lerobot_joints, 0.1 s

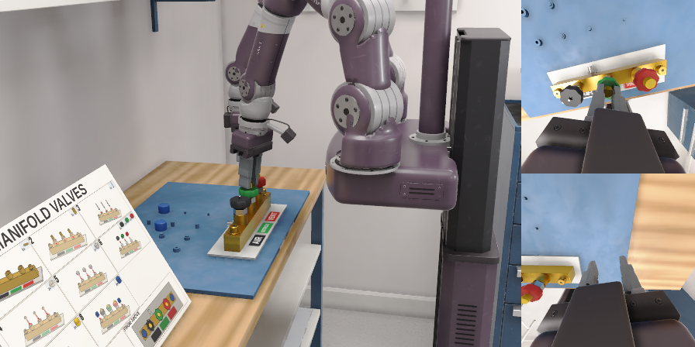R joints 10 22 31 98 0 29 -22, 426 -252 121, 0 0 -100, 21 -98 0, 41. L joints -35 6 44 105 -5 17 16, 341 -2 132, 12 -6 -99, -40 -92 0, 17. Torso joints 789. Base. Camera -32 1356 590, 23 -93 -30, -97 -24 -2
{"right_j1.pos": 9.8, "right_j2.pos": 22.2, "right_j3.pos": 31.1, "right_j4.pos": 97.8, "right_j5.pos": 0.0, "right_j6.pos": 28.9, "right_j7.pos": -21.8, "right_grip.pos": 44, "left_j1.pos": -35.1, "left_j2.pos": 6.4, "left_j3.pos": 43.6, "left_j4.pos": 105.1, "left_j5.pos": -4.7, "left_j6.pos": 17.1, "left_j7.pos": 15.9, "left_grip.pos": 18, "t1.pos": 788.9, "forward.pos": 0.0, "left.pos": 0.0, "turn_left.pos": 0.0}

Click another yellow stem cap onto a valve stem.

{"right_j1.pos": 9.8, "right_j2.pos": 22.2, "right_j3.pos": 31.2, "right_j4.pos": 97.9, "right_j5.pos": 0.0, "right_j6.pos": 28.7, "right_j7.pos": -21.8, "right_grip.pos": 44, "left_j1.pos": -35.2, "left_j2.pos": 5.8, "left_j3.pos": 43.4, "left_j4.pos": 105.5, "left_j5.pos": -5.3, "left_j6.pos": 17.3, "left_j7.pos": 16.6, "left_grip.pos": 1, "t1.pos": 789.4, "forward.pos": 0.0, "left.pos": 0.0, "turn_left.pos": 0.0}
